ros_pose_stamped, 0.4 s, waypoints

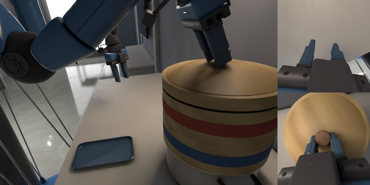R 669 -187 305, 43 3 -90, 6 -100 0, 33. L 418 201 142, 11 -1 -99, -70 -71 -7, 41. Base. Camera 512 -518 390, -3 91 -42, 100 -1 -9
right_pose: {position: {x: 0.6690, y: -0.1869, z: 0.3046}, orientation: {x: -0.975, y: -0.027, z: -0.221, w: 0.007}}
right_gripper: {position: 0.0328}
left_pose: {position: {x: 0.4181, y: 0.2009, z: 0.1425}, orientation: {x: -0.922, y: 0.383, z: -0.052, w: 0.017}}
left_gripper: {position: 0.0411}
base: {forward: 0.0000, left: 0.0000, turn_left: 0.000}

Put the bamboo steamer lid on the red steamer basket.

right_pose: {position: {x: 0.6688, y: -0.1867, z: 0.2980}, orientation: {x: -0.975, y: -0.027, z: -0.222, w: 0.007}}
right_gripper: {position: 0.0618}
left_pose: {position: {x: 0.4179, y: 0.2011, z: 0.1425}, orientation: {x: -0.922, y: 0.383, z: -0.052, w: 0.017}}
